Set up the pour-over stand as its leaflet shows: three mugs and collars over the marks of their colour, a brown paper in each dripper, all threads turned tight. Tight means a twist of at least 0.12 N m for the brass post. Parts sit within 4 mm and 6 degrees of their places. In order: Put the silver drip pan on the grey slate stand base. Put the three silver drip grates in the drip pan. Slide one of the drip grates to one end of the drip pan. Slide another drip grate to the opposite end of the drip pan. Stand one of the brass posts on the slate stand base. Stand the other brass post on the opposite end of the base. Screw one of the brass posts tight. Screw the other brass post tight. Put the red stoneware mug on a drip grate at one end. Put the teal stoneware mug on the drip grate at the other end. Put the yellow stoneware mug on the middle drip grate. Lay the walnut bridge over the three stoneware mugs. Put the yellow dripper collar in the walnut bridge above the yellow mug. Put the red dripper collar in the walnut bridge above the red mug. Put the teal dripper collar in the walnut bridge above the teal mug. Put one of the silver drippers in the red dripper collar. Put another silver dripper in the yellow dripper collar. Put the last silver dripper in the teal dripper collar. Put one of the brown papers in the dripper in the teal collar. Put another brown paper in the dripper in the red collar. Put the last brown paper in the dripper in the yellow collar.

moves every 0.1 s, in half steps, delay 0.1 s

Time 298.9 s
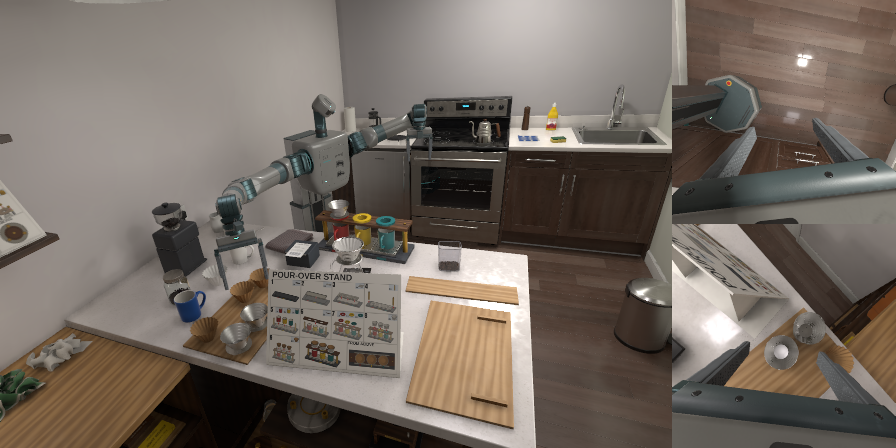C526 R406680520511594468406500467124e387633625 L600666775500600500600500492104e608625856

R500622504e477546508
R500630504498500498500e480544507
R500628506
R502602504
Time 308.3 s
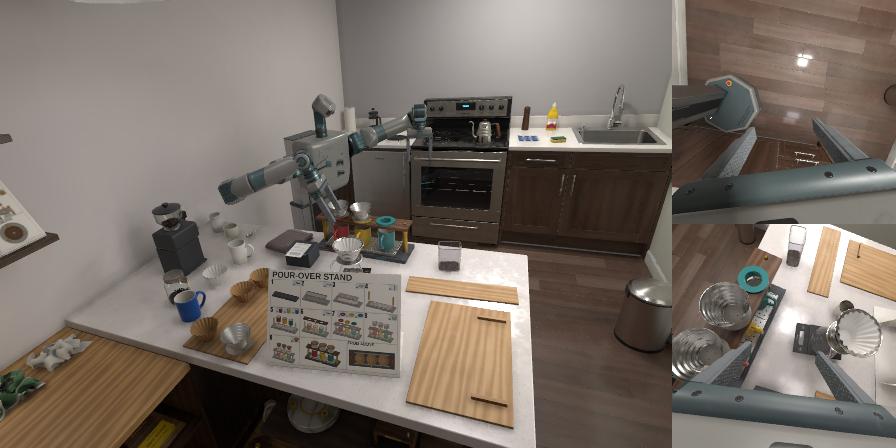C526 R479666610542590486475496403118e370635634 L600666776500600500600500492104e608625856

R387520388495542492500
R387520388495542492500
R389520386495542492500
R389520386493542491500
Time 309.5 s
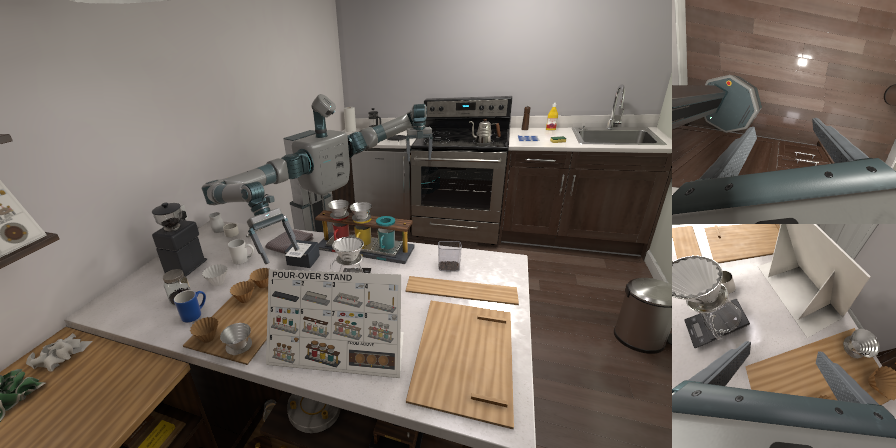C526 R426678552532581451418498443121e351640649 L600666775500600500600500492104e608625856

R410536374490540493500
R416540372490540495500
R423542368490540495500
R429546367490540497500e560504448 Le498500498
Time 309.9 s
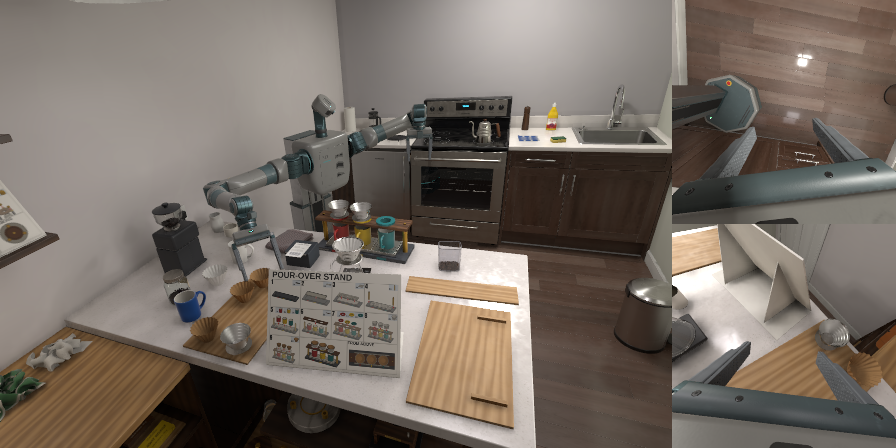C526 R412685532524578442408500462121e355640645 L600666775500600500600500492104e608625856

R437550365490540497500
R441552364488540497503
R441552358488540499500
R449548372488536499500
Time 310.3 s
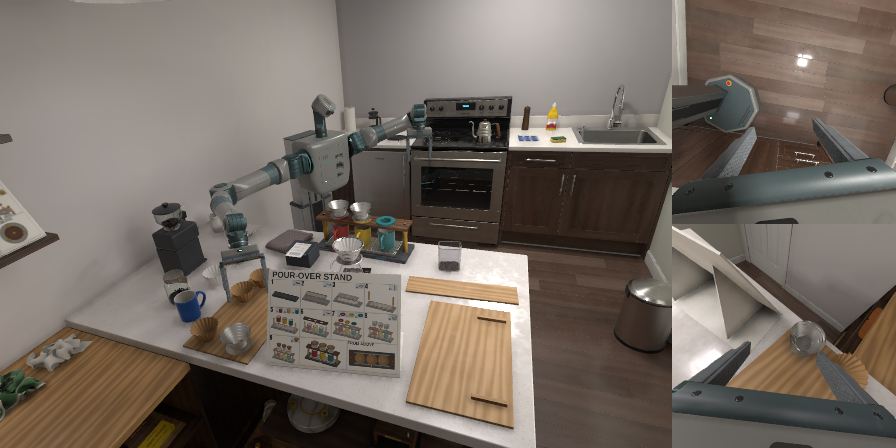C526 R403692513514576436402500479124e367641635 L600666775500600500600500492104e608625856

R457540393490530499500
R469530422492524499500
R481518451494516500500
R490508471496510502500
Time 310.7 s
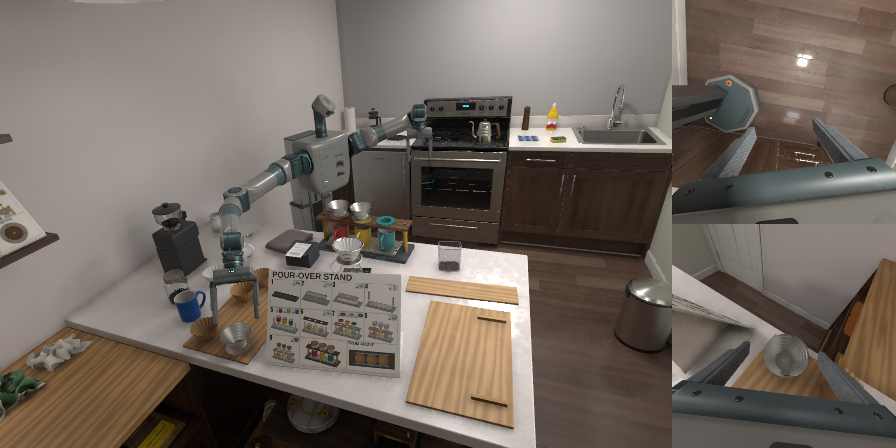C526 R396699496504573432400501495124e383644626 L600666775500600500600500492104e608625856

R495504484
hold
R502498496498502500500
hold
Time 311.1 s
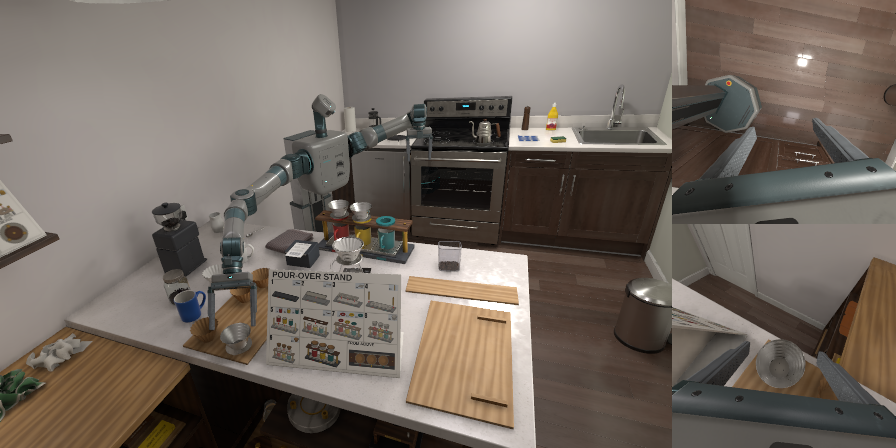C526 R395701493501572431400500498124e387645625 L600666775500600500600500492104e608625856

R502496502
hold
hold
hold
hold
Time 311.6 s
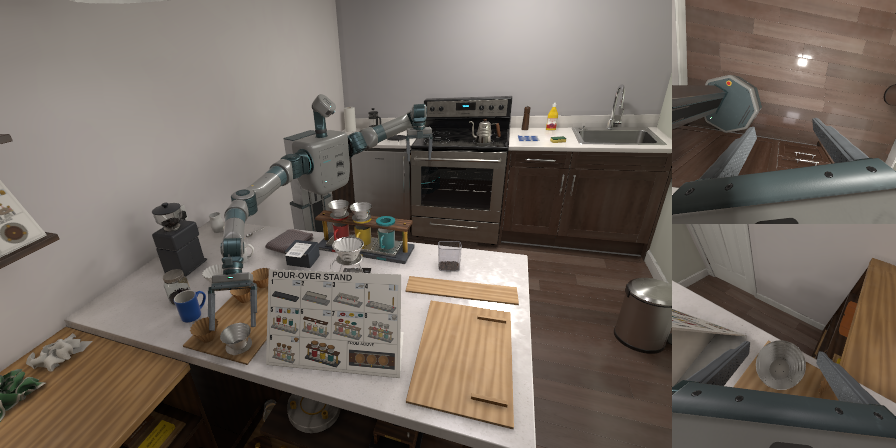C526 R395701493501572430400500498124e387645625 L600666775500600500600500492104e608625856

R502496504
R504494506
hold
hold
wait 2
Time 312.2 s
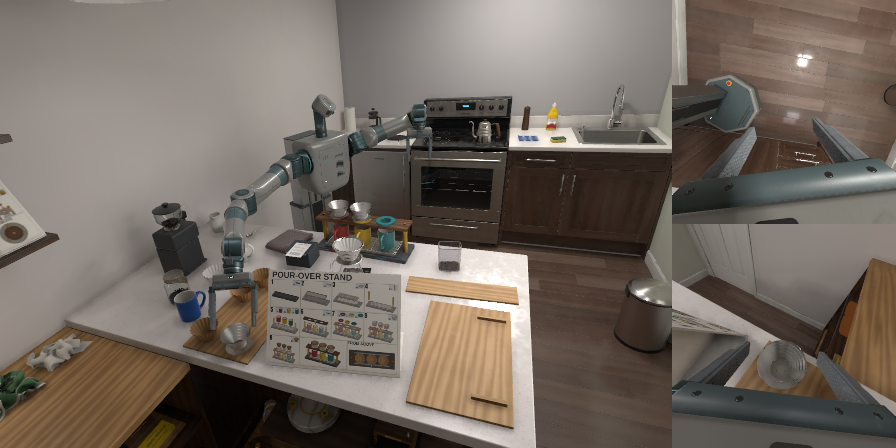C526 R396700493501572430400500498124e387645625 L600666775500600500600500492104e608625856

R500520504
R502540506
R502550506
R502546504
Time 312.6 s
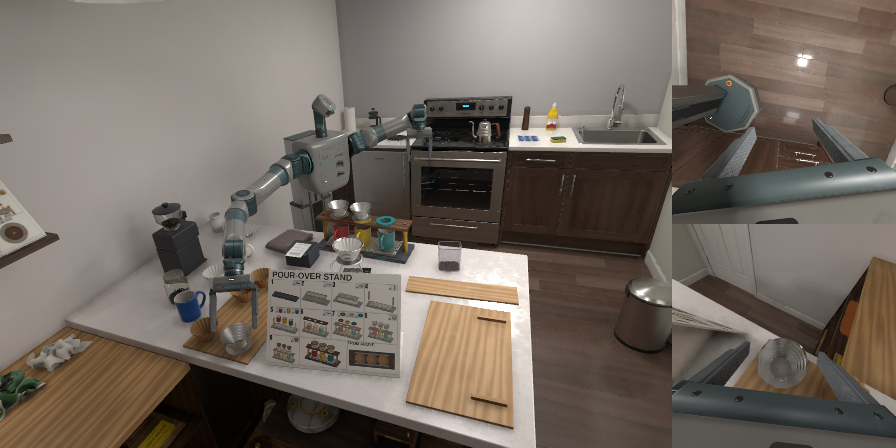C526 R396706493501572430400500498124e387647625 L600666775500600500600500492104e608625856

R500530504
R500518504
R500508504
hold
